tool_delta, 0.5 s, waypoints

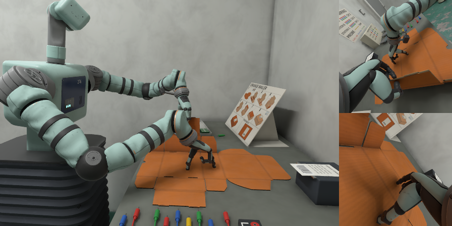R 115 357 761, 1 100 0, 98 -1 18, 61, tips 13 -11 102, 13 87 104, 5 37 63. L 62 238 934, -2 100 5, -43 -5 90, 3, tips 13 -28 88, 16 -49 88, 5 -38 55. Base. Camera 368, 0 20 98, 100 0 0

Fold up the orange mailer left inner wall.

R500500513501499500485t504505501i501487503m500500500 L495520503485500500498t502491497i501508498m500500498 B500500500
